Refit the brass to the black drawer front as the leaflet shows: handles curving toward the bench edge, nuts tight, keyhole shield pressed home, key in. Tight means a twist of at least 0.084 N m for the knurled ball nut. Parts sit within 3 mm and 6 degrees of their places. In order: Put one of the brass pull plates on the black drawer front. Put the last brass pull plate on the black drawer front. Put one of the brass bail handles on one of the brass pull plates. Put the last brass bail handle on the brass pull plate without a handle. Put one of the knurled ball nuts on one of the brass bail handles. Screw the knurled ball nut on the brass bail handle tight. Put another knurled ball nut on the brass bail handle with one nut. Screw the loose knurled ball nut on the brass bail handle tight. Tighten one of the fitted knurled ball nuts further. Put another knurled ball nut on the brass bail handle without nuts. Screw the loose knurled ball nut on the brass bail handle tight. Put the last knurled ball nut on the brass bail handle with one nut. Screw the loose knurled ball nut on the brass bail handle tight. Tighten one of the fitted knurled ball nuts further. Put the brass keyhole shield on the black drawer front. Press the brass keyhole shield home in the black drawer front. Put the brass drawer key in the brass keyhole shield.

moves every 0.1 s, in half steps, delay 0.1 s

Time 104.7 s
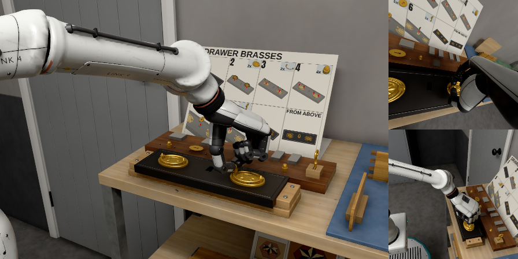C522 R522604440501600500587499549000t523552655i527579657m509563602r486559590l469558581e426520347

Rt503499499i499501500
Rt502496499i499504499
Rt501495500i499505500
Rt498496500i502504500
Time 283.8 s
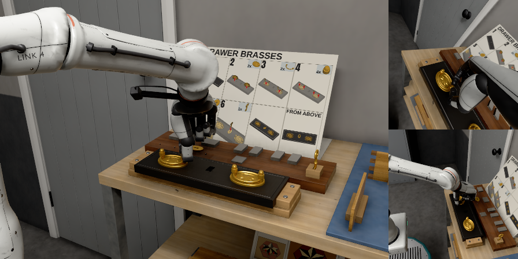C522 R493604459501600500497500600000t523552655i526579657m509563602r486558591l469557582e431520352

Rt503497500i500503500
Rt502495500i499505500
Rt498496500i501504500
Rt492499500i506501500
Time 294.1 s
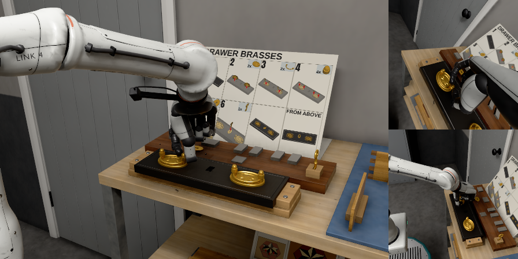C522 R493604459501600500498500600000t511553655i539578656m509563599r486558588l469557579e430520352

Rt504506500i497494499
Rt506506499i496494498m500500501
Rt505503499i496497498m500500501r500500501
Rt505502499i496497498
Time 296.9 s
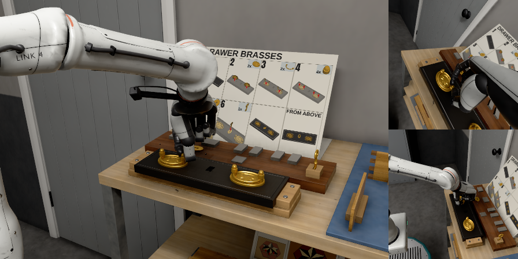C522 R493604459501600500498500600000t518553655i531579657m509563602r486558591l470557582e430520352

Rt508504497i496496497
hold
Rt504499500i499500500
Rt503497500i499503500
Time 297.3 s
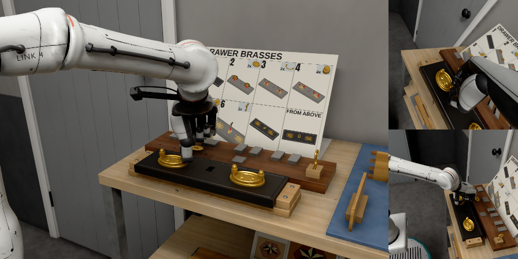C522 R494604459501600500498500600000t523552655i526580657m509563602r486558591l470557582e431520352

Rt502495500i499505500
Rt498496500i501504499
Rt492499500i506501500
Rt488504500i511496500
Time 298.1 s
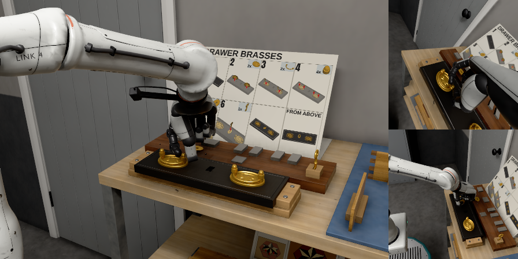C522 R493604459501600500498500600000t511556655i538577656m509563602r486558591l470557582e430520352

Rt505506499i495494498
Rt505502500i497497499
Ri497497498
Rt506501499i496497498
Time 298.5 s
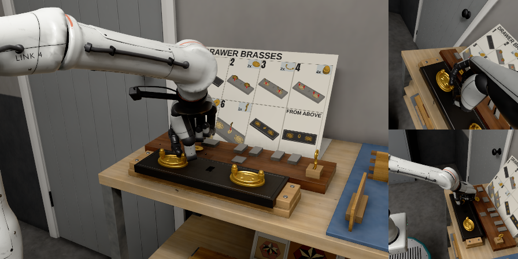C522 R493604459501600500498500600000t513557655i536576657m509563602r486558591l470557582e430520352

Rt507501498i495498497
Rt509501498i495498497
Rt509502498i495497497
Rt509503498i496496497
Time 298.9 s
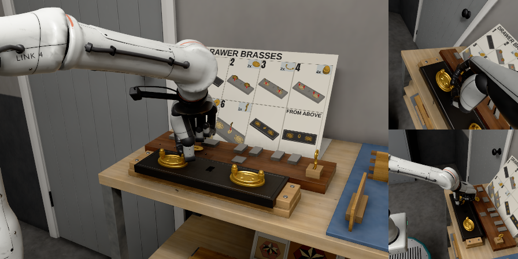C522 R493604459501600500498500600000t519553655i529580657m509563602r486558591l470557582e431520352

Rt507504498
Ri499496498
Rt503498500i499502500
Rt502495499i499505499
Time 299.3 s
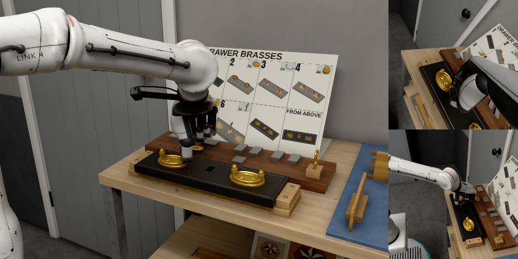C522 R494604459501600500498500600000t524552655i526580657m509563602r486558591l470557582e431520352

hold
Rt495497500i504502500
Rt489502500i509498500
Rt487506500i512494500
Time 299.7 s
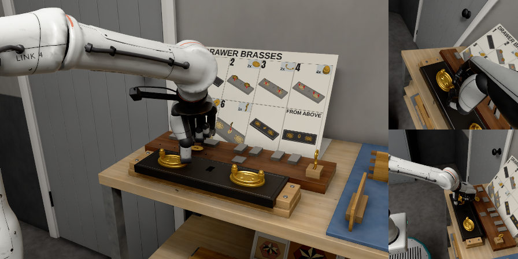C522 R493604459501600500498500600004t519548655i531584656m509563602r486558591l470557582e430520352

Rt491507500i508493500
Rt497506500i502494500
Rt502506500i497494499
Rt505506499i495494498
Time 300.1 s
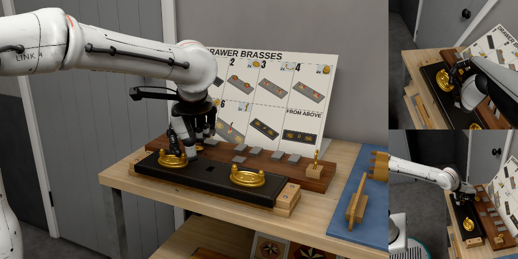C522 R493604459501600500498500600000t511556655i537575656m509563602r486558591l470557582e430520352

Rt506504499
Rt505502499i497497498
Rt506502499i497497498
Rt507502498i496497497
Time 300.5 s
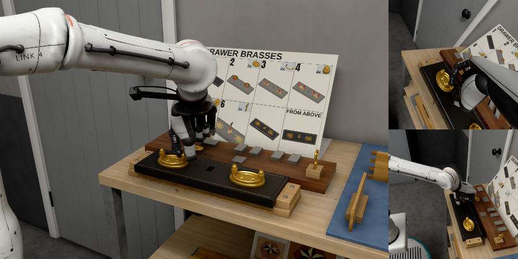C522 R493604459501600500498500600000t513556655i535577657m509563602r486558591l470557582e430520352

Rt508502498i495498497
Rt509502498i495497497
Rt508503498i495496497
Rt507503497i496496497
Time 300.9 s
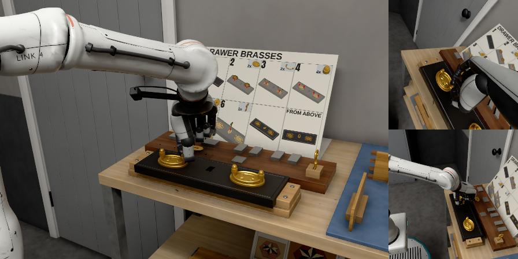C522 R493604459501600500498500600000t520553655i528580657m509563602r486558591l470557582e431520352

Rt506504497
Rt504499499i499501499
Rt503496500i500504500
Rt502495500i500505500
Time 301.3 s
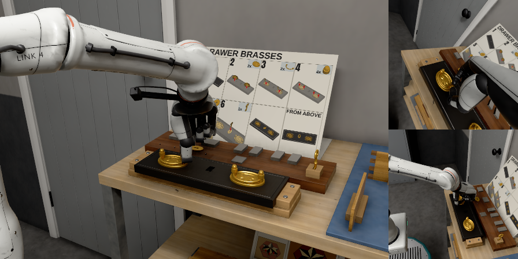C522 R493604459501600500498500600000t525551654i526581656m509563602r486558591l470557582e431520352

Rt497496500i502503500
Rt491500500i507500500
Rt487505500i511496500
Rt488507500i510494500
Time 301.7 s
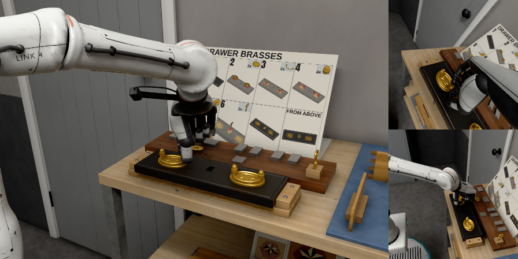C522 R493604459501600500498500600002t516549655i534583657m509563602r486558591l470557582e430520352

Rt494507500i504494500
Rt501506500i499494499
Rt505506499i496493498
Rt506505499i496494498
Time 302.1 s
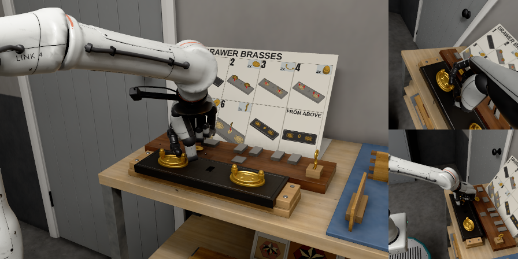C522 R493604459501600500498500600000t512558655i537575656m509563602r486558591l470557582e430520352

Rt505503499i497496498
Rt505502499i497497498
Rt506502499i497497498
Ri496497498
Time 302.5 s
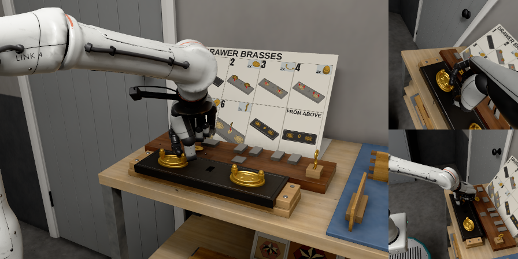C522 R493604459501600500498500600000t513556655i535576657m509563602r486558591l470557582e430520352

Rt507502498i496497497
Rt507502498i496497497
Rt508502498
Ri498496497
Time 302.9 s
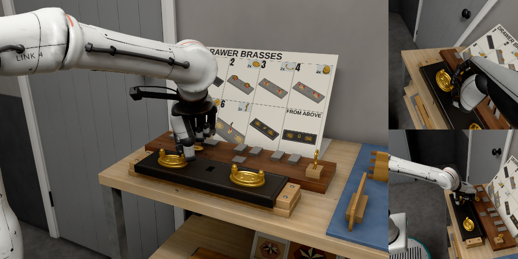C522 R493604459501600500498500600000t517553655i531579657m509563602r486558591l470557582e430520352

R499500499
Rt501498499i500502499
Rt500495499i501504499
Rt498496500i502504500
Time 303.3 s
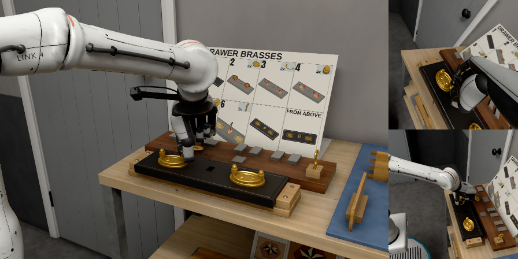C522 R493604459501600500498500600000t519551654i530581656m509563602r486558591l470557582e431520352

Rt495499500i504501500
Rt493503500i506497500
Rt493505500i506495500
Rt496505500i504495500
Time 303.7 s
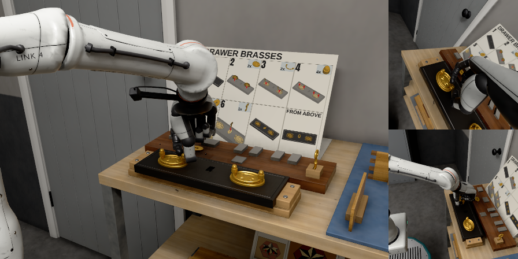C522 R493604459501600500498500600000t512552655i537580656m509563602r486558591l470557582e430520352

Rt500505500i500495500
Rt504506499i497494499
Rt506506499i495494498
Rt505503499
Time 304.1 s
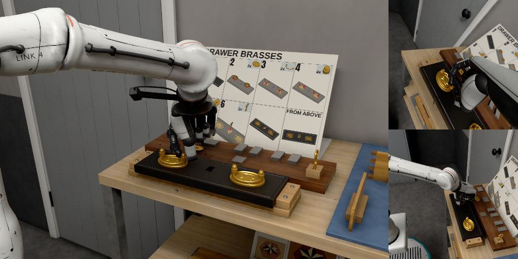C522 R493604459501600500498500600000t512558654i537575657m509563602r486558591l470557582e430520352

Ri497497498
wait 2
Rt505502499
Ri497497498
hold
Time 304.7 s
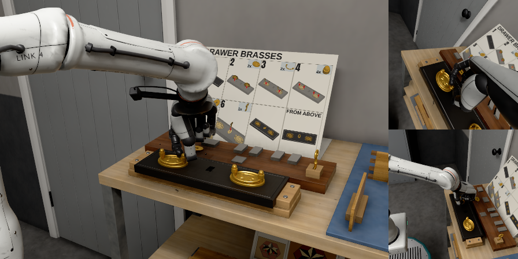C522 R493604459501600500498500600000t513557655i535576657m509563602r486558591l470557582e431520352

Rt505502499
hold
Rt501499500i501500499
Rt499496500i504502499
Rt498496500i504503499
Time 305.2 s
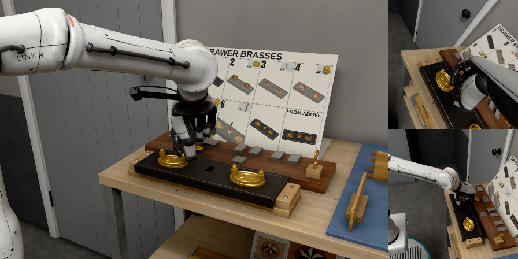C522 R493604459501600500498500600000t513556655i535577657m509563602r486558591l470557582e431520352

Ri503502500
Rt498500500i502500500
Rt498502500i501498500
Rt498502500
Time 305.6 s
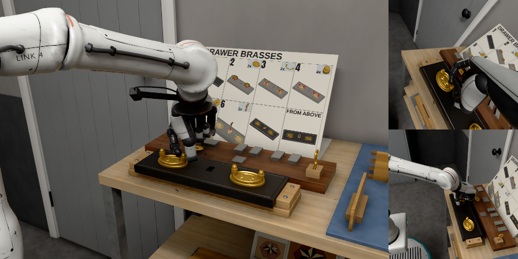C522 R493604459501600500498500600000t510554655i539578656m509563602r486558591l470557582e430520352

Rt500503500i499497500
Rt503504499i497496499
Rt506505499i496494498
Rt506504500i496496499
